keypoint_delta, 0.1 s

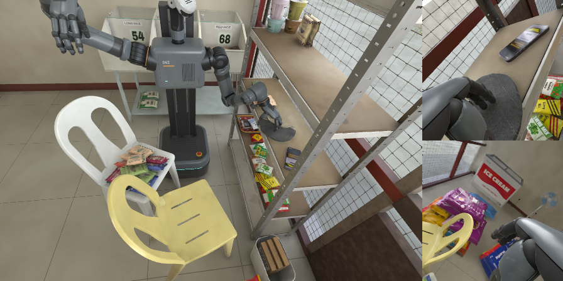R -398 280 668, 0 100 0, 13 0 -99, 96, tips 17 -13 122, 29 106 123, 6 107 125, -18 107 121. L 365 751 824, 0 100 0, -92 0 39, 80, tips 17 1 124, 28 -95 125, 6 -95 125, -17 -95 121. Camera 1525, 5 73 68, 100 -6 0

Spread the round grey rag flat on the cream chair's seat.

R500500500 L500506500496500502504500498t500500500i500500500m500500500r500500500
